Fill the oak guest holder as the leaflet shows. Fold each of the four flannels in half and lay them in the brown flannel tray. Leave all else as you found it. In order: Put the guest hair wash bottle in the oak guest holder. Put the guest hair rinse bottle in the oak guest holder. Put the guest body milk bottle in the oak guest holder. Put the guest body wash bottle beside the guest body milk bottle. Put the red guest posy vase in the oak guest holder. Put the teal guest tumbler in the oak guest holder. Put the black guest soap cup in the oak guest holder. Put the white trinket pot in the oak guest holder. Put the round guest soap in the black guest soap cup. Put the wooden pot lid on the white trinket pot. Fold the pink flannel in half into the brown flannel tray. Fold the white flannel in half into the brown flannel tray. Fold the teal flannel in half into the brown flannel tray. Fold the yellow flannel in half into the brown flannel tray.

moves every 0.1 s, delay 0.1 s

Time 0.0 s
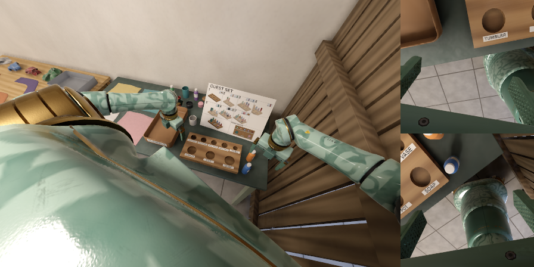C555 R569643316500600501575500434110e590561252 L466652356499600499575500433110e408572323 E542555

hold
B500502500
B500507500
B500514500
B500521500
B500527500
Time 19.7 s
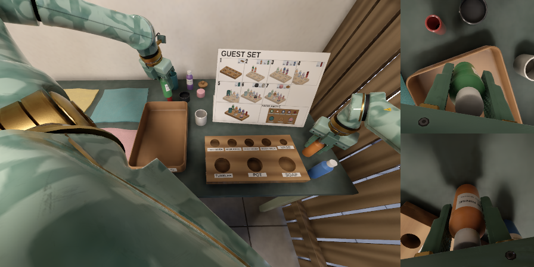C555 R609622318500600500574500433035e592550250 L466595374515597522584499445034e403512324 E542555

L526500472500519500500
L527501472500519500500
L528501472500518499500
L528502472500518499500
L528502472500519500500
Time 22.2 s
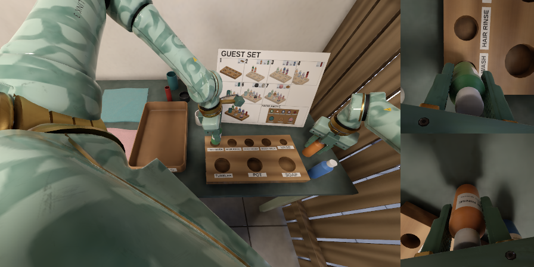C555 R609622318500600500574500433035e592550250 L516612325526596495483500402034e449512344 E542555

hold
L499501499
L498502499
L498504499
L499505499
L500505499
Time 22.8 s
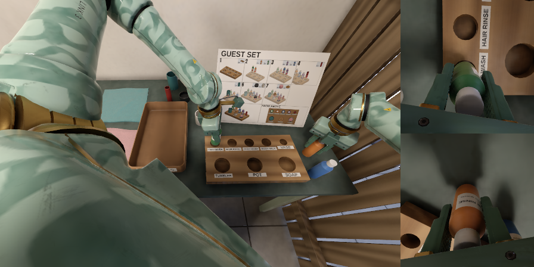C555 R609622318500600500574500433035e592550250 L516613324526596495483500402034e449513344 E542555

L500505500
L500505500
L500505500
L500505499
L500505499
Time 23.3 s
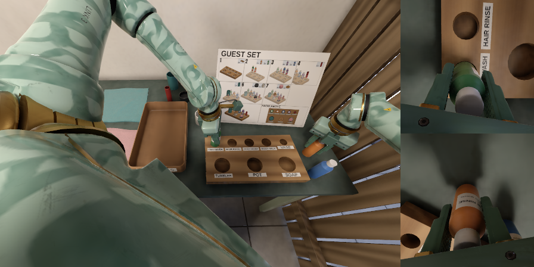C555 R609622318500600500574500433035e592550250 L516616324526596495483500402034e451515345 E542555

L499505500
L499504500
L500502500
hold
hold
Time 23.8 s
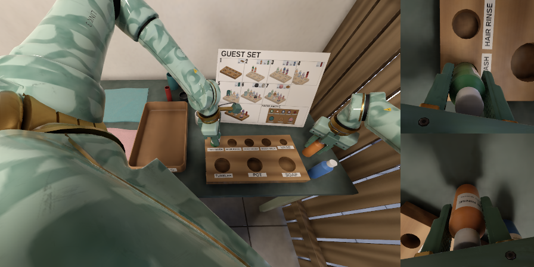C555 R609622318500600500574500433035e592550250 L516619324526596495483500402034e452517346 E542555

hold
L499500499500500500526
hold
hold
hold
hold
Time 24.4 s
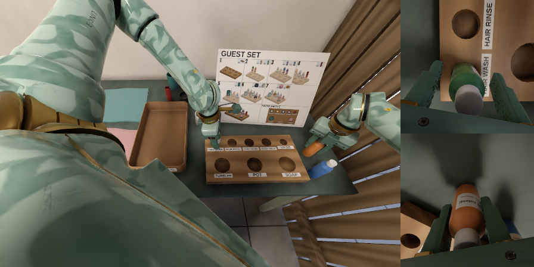C555 R609622318500600500574500433035e592550250 L516619324526596495483500402060e452517346 E542555

hold
L499490500
L499479500
L497466500500499500500e484479492
L496459500500498501500e479476490
L494460501500497501500
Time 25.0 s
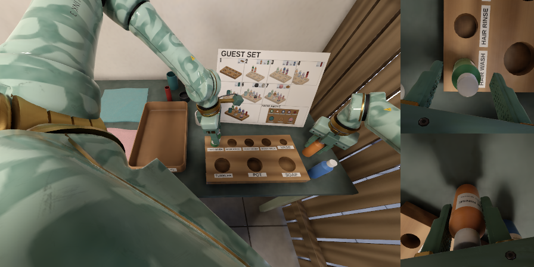C555 R609622318500600500574500433035e592550250 L515609325526596496484500401060e448511344 E542555

L493466502500496500503
L489476504500495500500
L483485508500493500500
L476489512500489500500
L469490517500486499500
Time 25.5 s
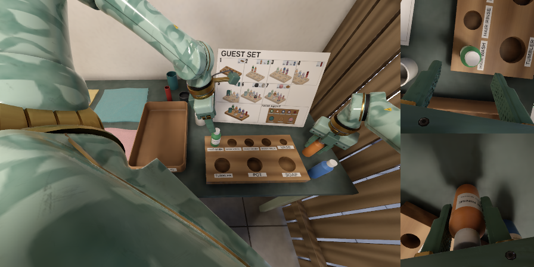C555 R609622318500600500574500433035e592550250 L510595327526596498492500400063e435503338 E542555

L465492521500484499500
L464493524500482499503e447526483
L466494526501481499500e451531482
L468495526501481499500e459530481
L472496527500481499500e472516482
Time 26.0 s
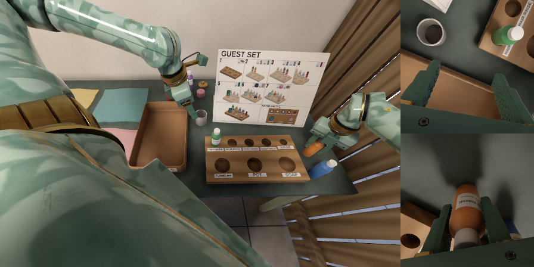C555 R609622318500600500574500433035e592550250 L491591339529596507525500403066e409515330 E542555

L477497529500481500500e484499486
L483498532501481500500
L490499533501481500500
L495500535501482500500
L497501538501482500500
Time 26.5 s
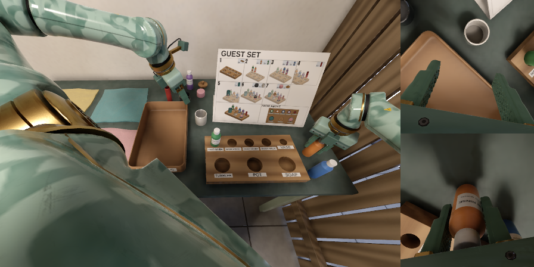C555 R609622318500600500574500433035e592550250 L483590353527595516553499415066e401517325 E542555

L498502540501481499500
L498502542501481499500
L498502544502481499500
L499503545502482500500
L499503546502482500500
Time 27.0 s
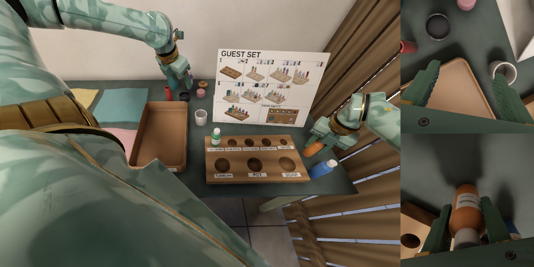C555 R609622318500600500574500433035e592550250 L481591375520595525579499438066e408517330 E542555

L498504546501483499500
L498505545501485499500
L498506543501487500500
L500507540501490500500
L502509537501493500500
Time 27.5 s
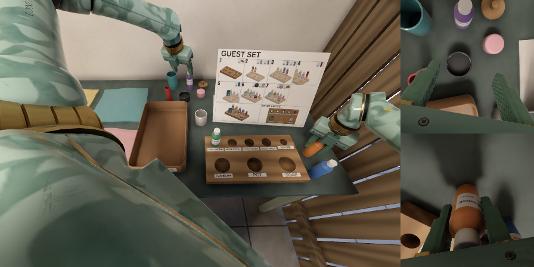C555 R609622318500600500574500433035e592550250 L480595401512594531594500465066e424512338 E542555

L504514536501494500500
L506517534501495500500
L507516527501496500500
L506512519
L504506509502499500500
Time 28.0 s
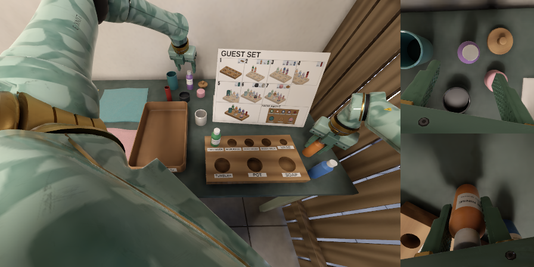C555 R609622318500600500574500433035e592550249 L483603417508594532597500475066e440519345 E542555

L502501503
hold
hold
R499489500500501500500
R498476499500503500500
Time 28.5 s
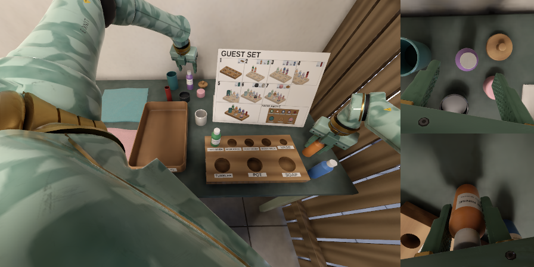C555 R609622318500600500574500433035e592550250 L484604419508594533597500475066e443521346 E542555

R498464499500505500500
R497461499500506500500 L499499499
R495468499500507500500
R492479499500508500500
R487487499500511501500
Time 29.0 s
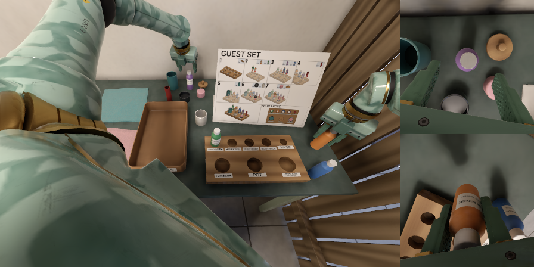C555 R607606318501600500568500427035e597540247 L484604419508594533597500475066e443521346 E542555

R482490500500513501500
R476492501500515500500e500499500
R472492501500517500500
R469493501500518500500
R467494501500519500500
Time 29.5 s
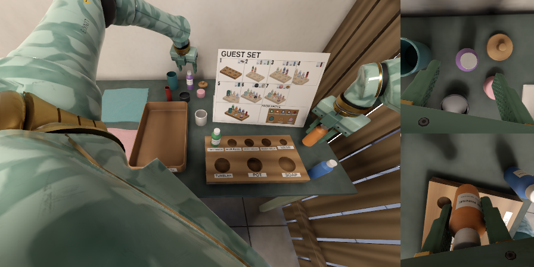C555 R596601318500600500545500410035e598538246 L484604419508594533597500475066e443521346 E542555

R466495502500519500500
R466496502500519500500
R466497502500519500500
R466498501500519501500
R467499501500519501500
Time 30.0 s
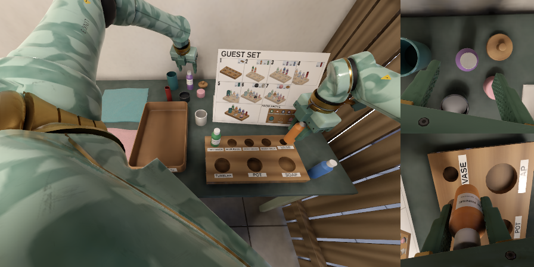C555 R580599319501600500515500401035e595537249 L484604419508594533597500475066e443521346 E542555

R468499502500519500500
R468500503500519500500
R466500504500519500500
R466501504500519500500
R466501504500519500500
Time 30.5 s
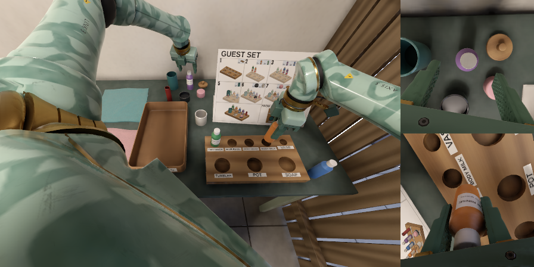C555 R560600321500600500476500403035e589539254 L484604419508594533597500475066e443521346 E542555

R465501504500519500500
R465501505500519500500e479509512
R467502505500518500500
R470503504500517500500
R474504503500515500500
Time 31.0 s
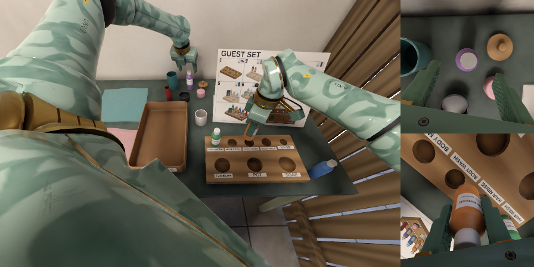C555 R543601324500600500445500417035e578542260 L484604419508594533597500475066e443521346 E542555

R478505502500513500500
R484506502501509500500
R489508501501507500500
R492513500500506500500
R494517500500505500500
